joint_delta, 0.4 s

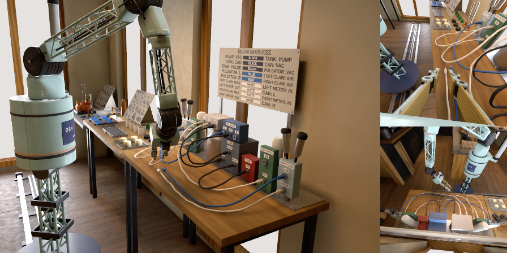R joints 20 63 108 -139 -52 8, 611 -27 129, -28 66 -70, 92 40 1, 28. Torso joints 335. Base. Camera 947 -1480 639, -12 96 -24, 99 13 2

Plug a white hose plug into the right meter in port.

R449523503476522483500 B500500500
